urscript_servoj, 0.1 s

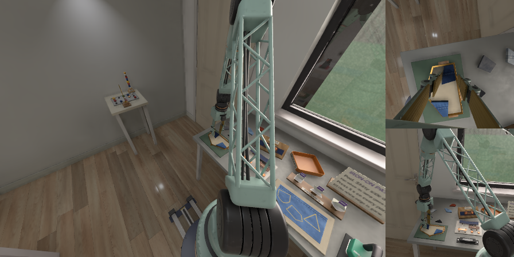R joints 42 46 117 0 18 157, 541 -455 51, 0 0 -100, -31 -95 0, 54. Torso joints 173. Base. Camera 47 160 808, 59 -43 -68, -59 -80 0
servoj([0.7268, 0.7967, 2.0353, -0.0053, 0.3059, 2.7359])
rq_move(177)
set_torso([0.173])
set_base([0.000, 0.000, 0.0000])

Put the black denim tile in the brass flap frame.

servoj([0.7450, 0.7411, 2.0779, -0.0174, 0.2746, 2.7031])
rq_move(166)
